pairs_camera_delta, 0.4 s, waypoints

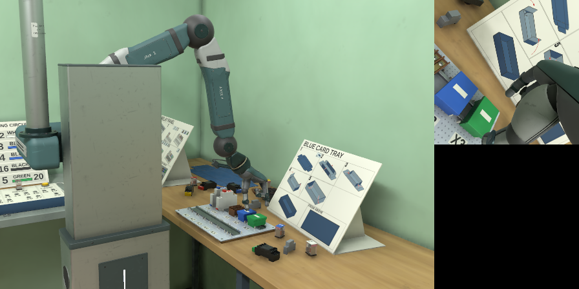R 133 199 1470, 9 100 2, 86 -8 51, 43, tips 15 7 124, 15 86 125, 6 44 70. Base. Camera 556, 2 -98 -19

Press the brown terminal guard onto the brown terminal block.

position x=+6 y=-5 z=+14 rotation rx=+1.7 ry=+0.9 rz=+0.6 grip=-7 thumb thumb_x=+0 thumb_y=+4 thumb_z=+0 index index_x=+0 index_y=-5 index_z=+1 middle middle_x=+0 middle_y=+0 middle_z=+3 | base forward=+1 left=+0 turn_left=+0.0
